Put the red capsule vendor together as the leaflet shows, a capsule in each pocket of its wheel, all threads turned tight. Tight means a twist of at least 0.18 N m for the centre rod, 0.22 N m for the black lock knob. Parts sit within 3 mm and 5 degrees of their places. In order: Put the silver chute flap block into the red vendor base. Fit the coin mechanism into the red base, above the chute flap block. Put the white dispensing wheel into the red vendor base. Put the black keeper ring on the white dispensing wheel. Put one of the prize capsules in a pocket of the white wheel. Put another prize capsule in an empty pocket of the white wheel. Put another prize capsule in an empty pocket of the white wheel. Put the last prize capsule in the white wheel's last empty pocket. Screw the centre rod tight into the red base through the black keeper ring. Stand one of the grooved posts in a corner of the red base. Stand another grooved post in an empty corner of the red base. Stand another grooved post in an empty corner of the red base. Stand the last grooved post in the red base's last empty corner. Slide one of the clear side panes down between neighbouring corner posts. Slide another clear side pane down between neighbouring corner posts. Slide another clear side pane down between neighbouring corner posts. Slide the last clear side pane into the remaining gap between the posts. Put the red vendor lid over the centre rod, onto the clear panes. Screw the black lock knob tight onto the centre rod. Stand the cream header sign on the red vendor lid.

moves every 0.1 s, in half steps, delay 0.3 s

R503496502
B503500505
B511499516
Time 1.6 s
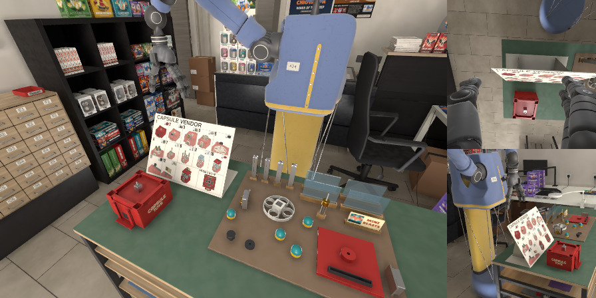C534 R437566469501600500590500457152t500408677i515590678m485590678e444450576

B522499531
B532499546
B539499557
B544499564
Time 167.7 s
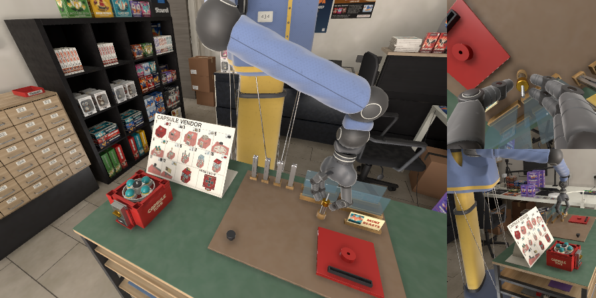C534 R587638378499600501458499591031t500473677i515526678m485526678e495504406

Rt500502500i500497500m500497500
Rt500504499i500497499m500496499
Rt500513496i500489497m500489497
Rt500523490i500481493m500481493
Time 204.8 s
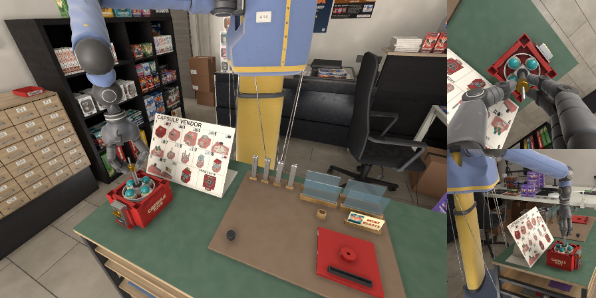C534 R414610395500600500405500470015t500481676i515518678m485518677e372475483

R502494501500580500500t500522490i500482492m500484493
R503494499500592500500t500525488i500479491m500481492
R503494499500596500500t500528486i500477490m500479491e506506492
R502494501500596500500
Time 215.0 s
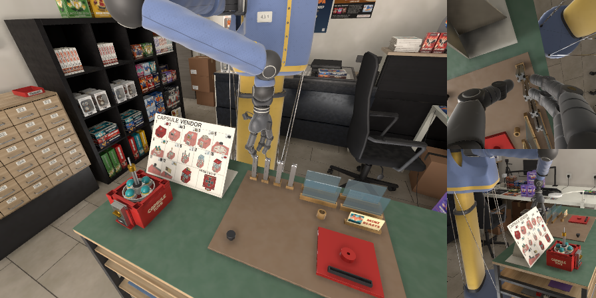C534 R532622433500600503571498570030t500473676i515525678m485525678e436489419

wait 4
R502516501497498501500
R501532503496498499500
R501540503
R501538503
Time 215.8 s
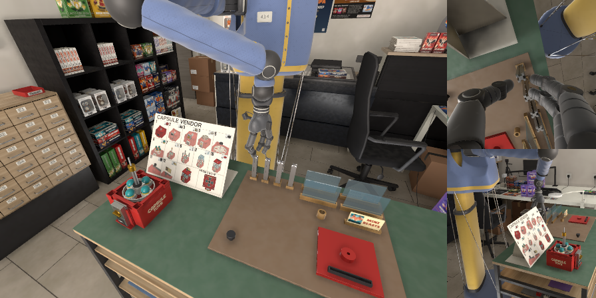C534 R532622433500600503571498570030t500473676i515525678m485525678e436489419

R501534503
R502524501
R503514502
R503506502t500503500i500496500m500497500
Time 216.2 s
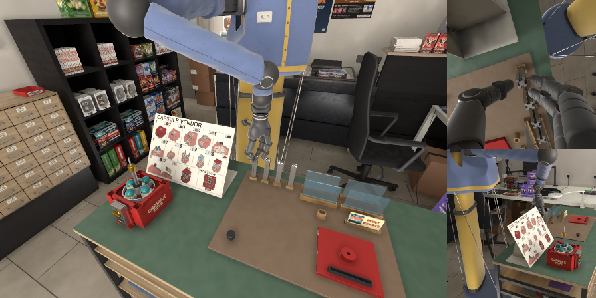C534 R532630433501600501570499571030t500473676i515525678m485525678e436496419

Rt500511500i500489500m500489500
Rt500508500i500492500m500492500
Rt500507498i500495499m500494499
Rt500517493i500487495m500487495
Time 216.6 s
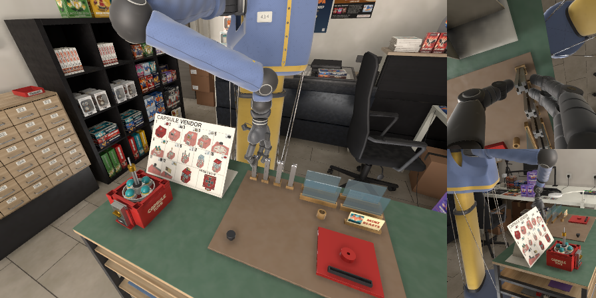C534 R532634433501600501570499571029t500474676i515525678m485525678e437499420

Rt500526486i500479490m500480491
R502494501t500526487i500477490m500481492
R502480501i500474489e494484501
R502464501t500519491m500496499e493472500
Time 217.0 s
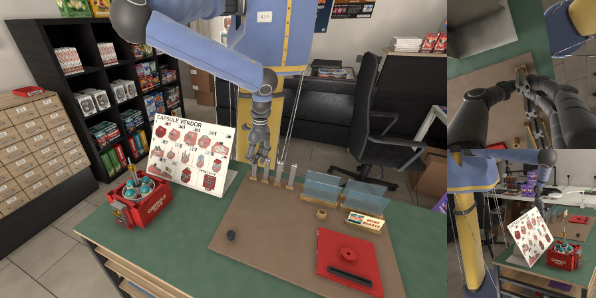C534 R532634433501600501570499571011t500483675i515518678m485515677e436499420

R501448503t500518492i500474490m500498500e490462501
R502434504t500516493m500499500e487454501
R502412501t500514494i500478492m500500501e486438503
R499396502t500512494i500479492m500501500e484426506
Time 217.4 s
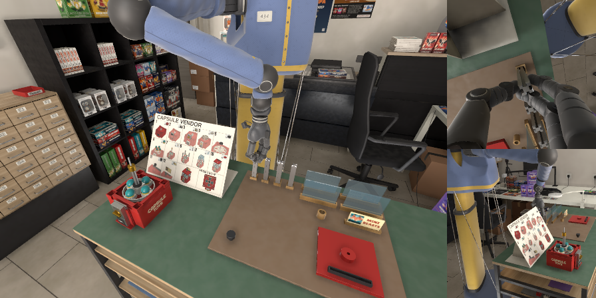C534 R532630433501600501570499571000t500488674i515520678m485500671e436496419

R496382499t500510495i500481493m500502501e478416512
R491374499t500509496i500482493m500503501e471410519
R486372496502502501500t500508497m500503502e461406526
R478376493502502501500t500507497i500480492m500503501e457410536
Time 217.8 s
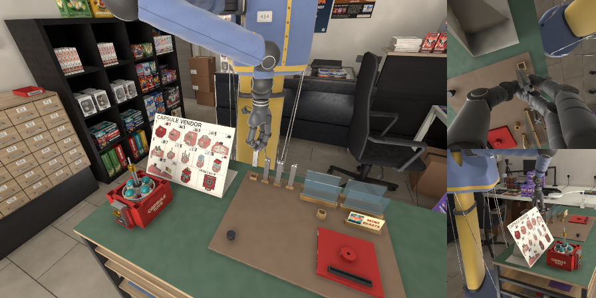C534 R532612433501600500570499571000t500488674i515521679m485501672e434482420

R465386488502502501500m500502501e444418547
R448400484502502501500t500509497i500480493e429436559
R430422475i500481493e415458568
R414450471502502501500t500511496m500499500e411480575
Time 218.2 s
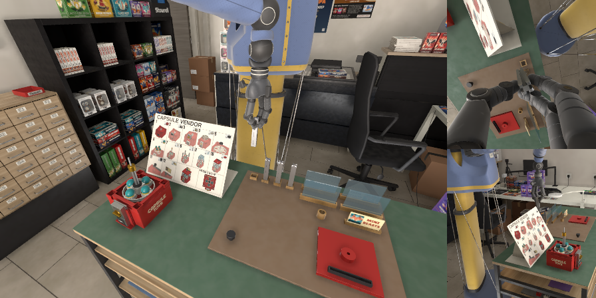C534 R528585432501600500571499570003t500487675i515520678m485504673e427462425

R398472465t500511496i500483494e403494584
R389486461t500509496i500485494m500501500e406506586
R384492461501502503500t500508497i500485495m500502501e410512587
R381496461t500507497i500486495m500503501e419520585
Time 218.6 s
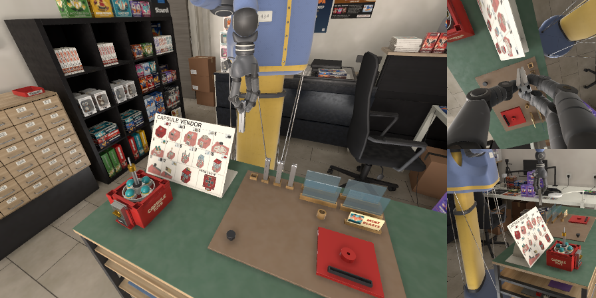C534 R512569427501600501572499570004t500486676i515519678m485505674e410451440

R383498460499502502500t500506497e426522585
R383498460t500506498i500487495m500502501e436520580
R381498461499502502500t500506498i500485495e444522576
R380496460t500507497i500485494e453520570
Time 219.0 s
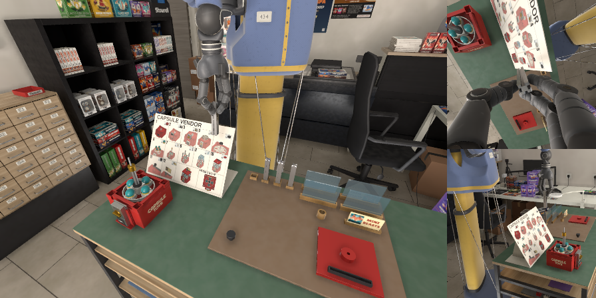C534 R486567418502600501572498569004t500486676i515519679m485506674e391453459

R380496460498502503500e461518561
R381498459i500487495e471516550
R381498459499502504500e477512542
R381496459e478516536
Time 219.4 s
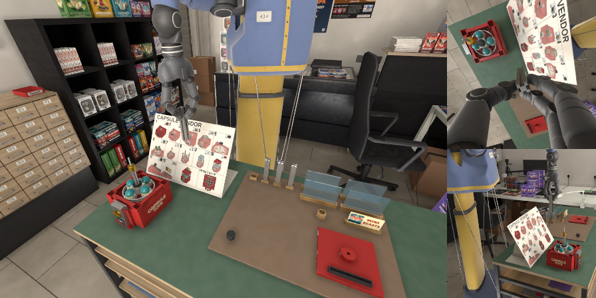C534 R460567409502600501573497568006t500485676i515518678m485508675e378457476

R383496460498504503500e483510532
R381500461t500508497i500486495m500499500e489504524
R386508462e495502511
R392520464e498502503
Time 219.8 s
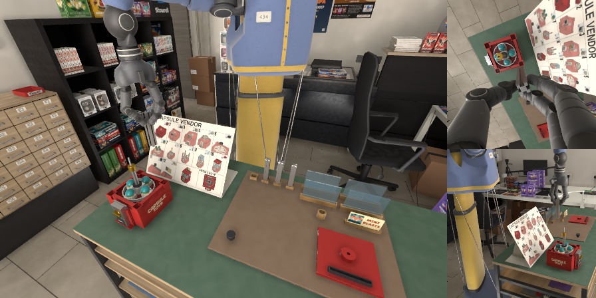C534 R433567400502600502574498567006t500485676i515518678m485508675e373460486

R409546467498502503500
R425568471
R445590482
R465602488t500507498m500501500
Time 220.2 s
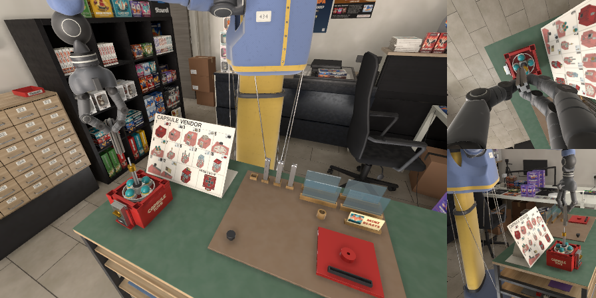C534 R407570391502600501575498566006t500485676i515518678m485507675e371461490

R482600495498502503500e511534469
R492588497
R501568498t500507497i500488495m500501500
R502548501i500489496m500501501
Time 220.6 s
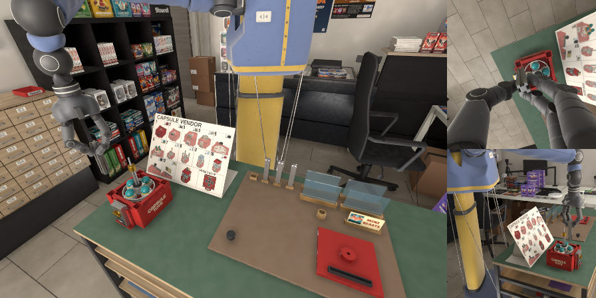C534 R393589386502600502576498565006t500485676i515518678m485507675e372468486

R503528502t500506498m500502501
R503514502i500488496
R504504501
hold
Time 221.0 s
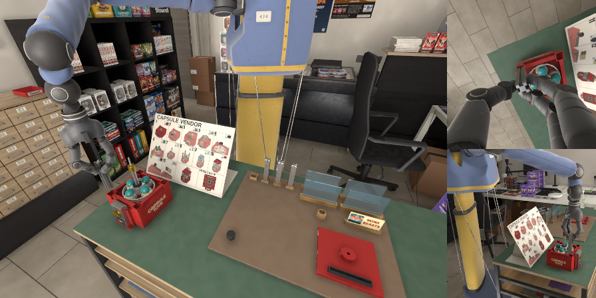C534 R392606386501600502576498565006t500484676i515518678m485508675e373473482

R503498502i500489496
Ri500490496
Rt500506498
hold
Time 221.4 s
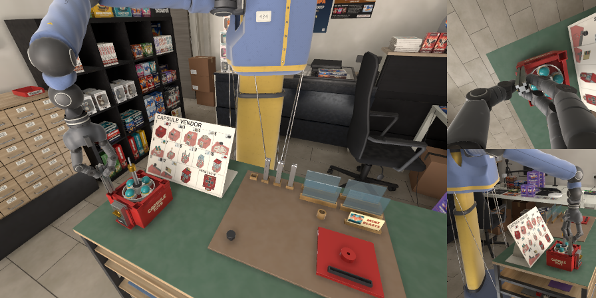C534 R392608386501600501576499565007t500484677i515518678m485509676e373474482

hold
Rt500505498m500501500
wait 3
Rt500508497i500489496m500499500
R502496501497504501500
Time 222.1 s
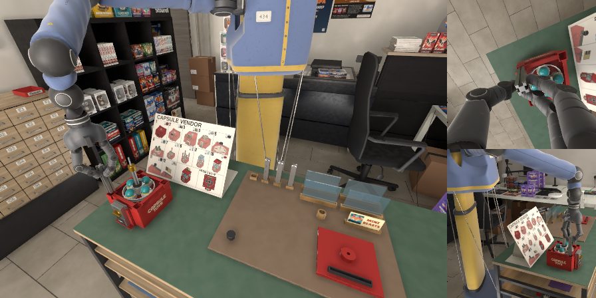C534 R392608386501600501576499565008t500483677i515517678m485510676e373474482

R499496502494508498500i500488496m500498500
R501498503
R502500504
R504502501i500489496
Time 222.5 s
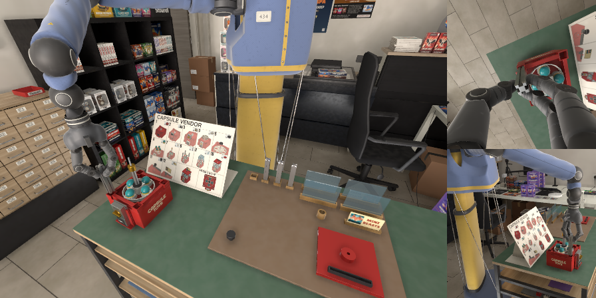C534 R392608385501600499578500563008t500484677i515517678m485509676e373474482

R503506502t500506498m500501500
R503508502i500490496
R502506501t500505498m500502500
R502506501
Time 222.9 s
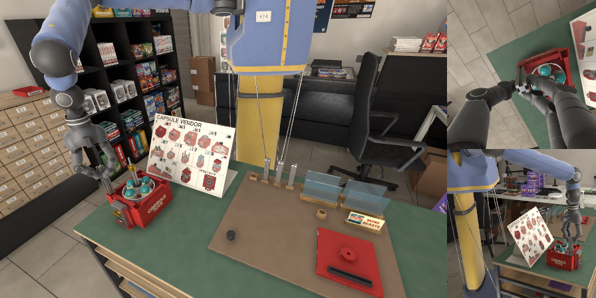C534 R392610385501600498578500562007t500484677i515518678m485508676e372475484

R502506504
R502508504t500507498i500489496m500499500e499520497
R501508503t500509497i500488496e498522499
Rm500498500
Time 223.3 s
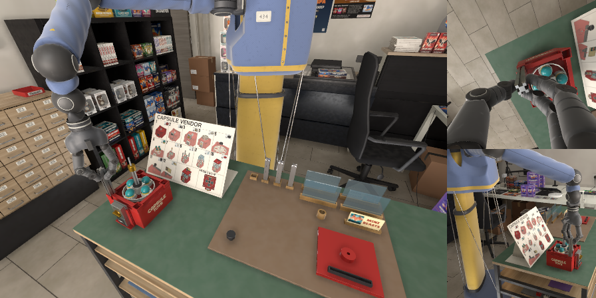C534 R392612385501600498578500562008t500483677i515517678m485510676e372476483

Rt500508497i500489496
Rt500506498m500500499
hold
Rm500501500
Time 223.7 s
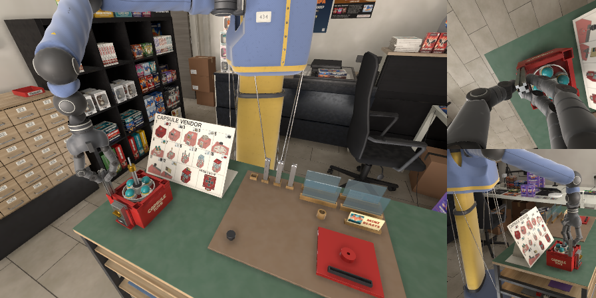C534 R392614386501600498578500562007t500484677i515518679m485509676e372478484

Rt500507497
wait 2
R503498502t500504499i500494498
Rt500501500i500499500
Rt500498500i500501500m500501500
Rt500497500i500503500m500503500
Rt500496500i500504500m500505500
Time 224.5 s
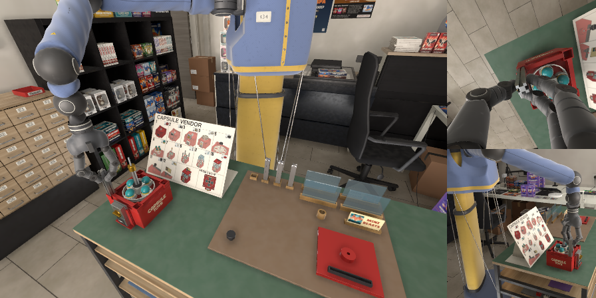C534 R392614385501600498578500562008t500483677i515518679m485509676e372478483

Rt500493500i500507500m500509501
Rt500493500m500511502
Ri500503500m500509502
Ri500500499m500506501
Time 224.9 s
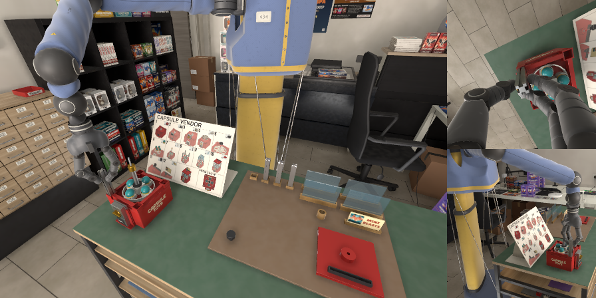C534 R392614386501600498578500562015t500480677i515521679m485513676e372478483

Rm500504500
R502490501m500502500
R502478501
R503466502t500500499
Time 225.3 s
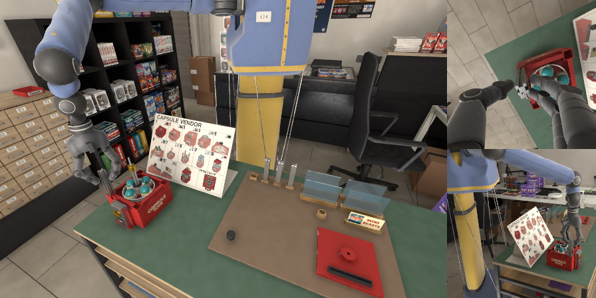C534 R392614386501600498578500562028t500474677i515525678m485523678e372478483

R504460505
R507452504
R513442506
R525434510500498500500i500501500m500501500
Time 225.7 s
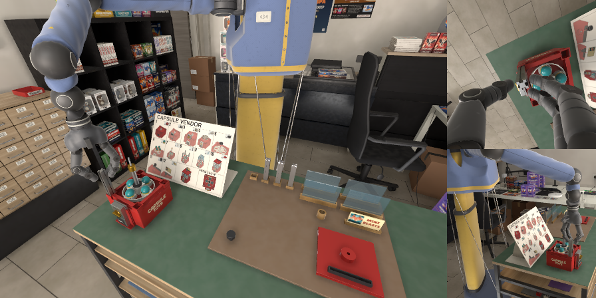C534 R392609385501600498578500562028t500474677i515525678m485524677e372477485

R546426514502496501500e498472506
R568428521502494501500
R591436525502490501500
R609452532503486499500
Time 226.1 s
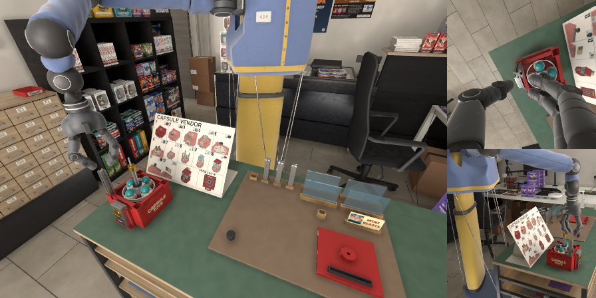C534 R395597387501600497578501563029t500474676i515525678m485524678e370474488

R618466536503482499500e513484477
R624480538503480499500
R629488538503480499500
R629494538503478499500
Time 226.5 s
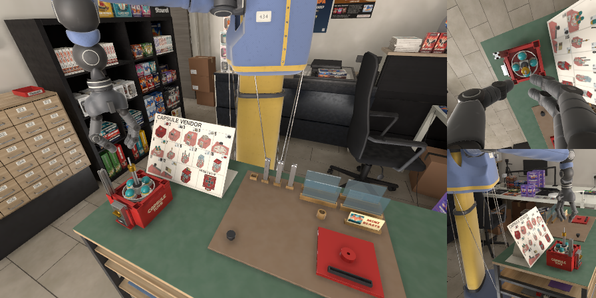C534 R416585393501600498572501569029t500474676i515525678m485525678e370469489

R629496538503476499500e530488445
R629498541503478499500e532488442
R630498539502478497500e540494437
R629500541504478498500e546494432
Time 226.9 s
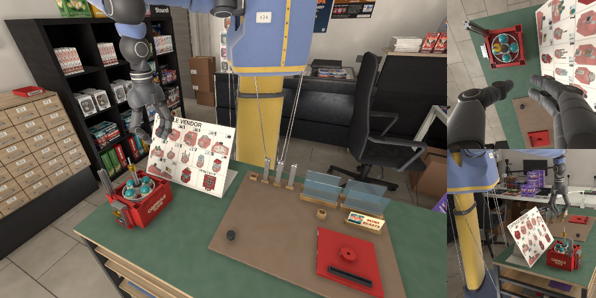C534 R443582400500600499560501580029t500474676i515525678m485525678e374467481

R627498540503478499500e551494428
R629498538501478498500e556492427
R630498539501476498500
R629500541503476499500
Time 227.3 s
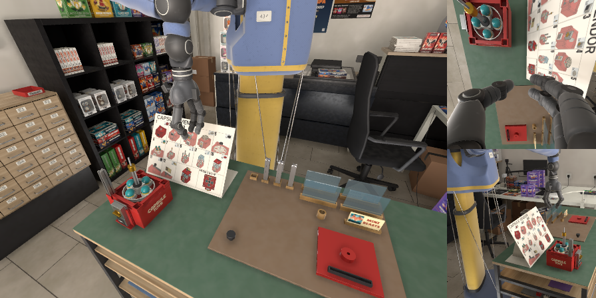C534 R471583409500600500546500589029t500474676i515525678m485525678e384463466

R627502540503478499500e585500417
R626508539501478498500e590502420
R623518539501478498500e598512422
R617534538501480498500e598526426
